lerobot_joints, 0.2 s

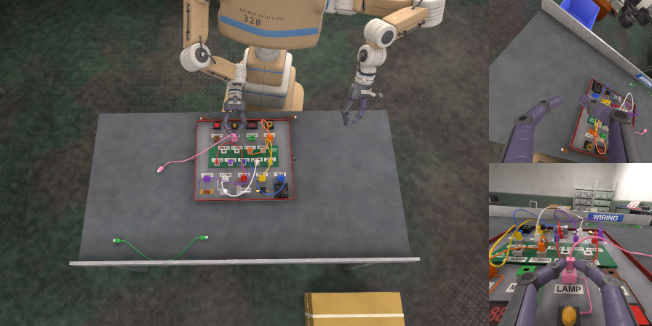R joints 77 -2 -131 97 -61 -96 -81, 476 -76 54, 96 15 -23, 16 -99 2, 8, tips 0 -13 146, 0 12 146. L joints 141 57 -120 121 -69 -3 -77, 464 352 283, 59 -2 -81, 53 -75 41, 27, tips 0 22 146, 0 -22 146. Torso joints 480. Base. Camera 1093 77 1437, -33 -6 -94, -16 99 0
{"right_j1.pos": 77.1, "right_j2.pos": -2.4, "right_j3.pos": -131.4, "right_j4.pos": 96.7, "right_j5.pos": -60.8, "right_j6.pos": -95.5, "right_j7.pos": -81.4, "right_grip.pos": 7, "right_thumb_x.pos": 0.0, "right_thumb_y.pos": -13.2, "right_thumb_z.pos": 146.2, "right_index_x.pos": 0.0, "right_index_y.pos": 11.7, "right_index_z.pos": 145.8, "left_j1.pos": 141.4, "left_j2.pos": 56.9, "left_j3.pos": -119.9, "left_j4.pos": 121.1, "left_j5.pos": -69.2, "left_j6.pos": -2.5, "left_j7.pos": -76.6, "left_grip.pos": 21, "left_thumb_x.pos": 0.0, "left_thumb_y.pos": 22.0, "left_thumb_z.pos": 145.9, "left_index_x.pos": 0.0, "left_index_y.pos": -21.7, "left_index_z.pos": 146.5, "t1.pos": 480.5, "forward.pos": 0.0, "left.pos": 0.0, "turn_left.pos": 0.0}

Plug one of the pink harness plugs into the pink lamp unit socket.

{"right_j1.pos": 77.6, "right_j2.pos": -3.8, "right_j3.pos": -133.4, "right_j4.pos": 95.1, "right_j5.pos": -60.1, "right_j6.pos": -93.9, "right_j7.pos": -79.9, "right_grip.pos": 0, "right_thumb_x.pos": 0.0, "right_thumb_y.pos": -0.9, "right_thumb_z.pos": 141.3, "right_index_x.pos": 0.0, "right_index_y.pos": -6.2, "right_index_z.pos": 137.6, "left_j1.pos": 141.4, "left_j2.pos": 56.9, "left_j3.pos": -119.9, "left_j4.pos": 121.1, "left_j5.pos": -69.2, "left_j6.pos": -2.5, "left_j7.pos": -76.6, "left_grip.pos": 22, "left_thumb_x.pos": 0.0, "left_thumb_y.pos": 22.0, "left_thumb_z.pos": 146.0, "left_index_x.pos": 0.0, "left_index_y.pos": -22.2, "left_index_z.pos": 146.3, "t1.pos": 480.5, "forward.pos": -0.2, "left.pos": 0.2, "turn_left.pos": 0.0}
